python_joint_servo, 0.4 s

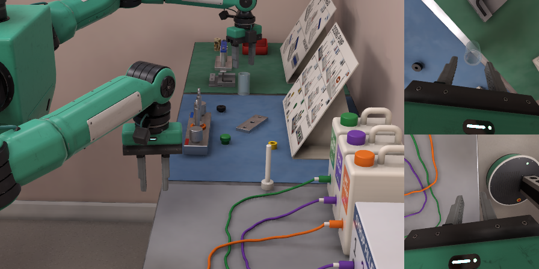R joints 98 69 -88 126 -82 95 -38, 449 -316 156, 0 1 -100, -100 -9 0, 31. L joints 107 62 -117 62 103 -84 -56, 640 629 108, 0 -1 -100, 80 60 -1, 52. Torso joints 644. Base. Camera 589 -1461 760, -4 92 -40, 100 4 0
right.servo_j([1.707, 1.211, -1.532, 2.200, -1.431, 1.664, -0.661])
right.gripper.move(0.031)
left.servo_j([1.876, 1.076, -2.044, 1.077, 1.799, -1.462, -0.974])
left.gripper.move(0.052)
torso.move(0.644)
base.move(0.000, 0.000, 0.000)

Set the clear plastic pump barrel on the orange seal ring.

left.servo_j([1.867, 1.070, -2.048, 1.060, 1.798, -1.449, -0.985])
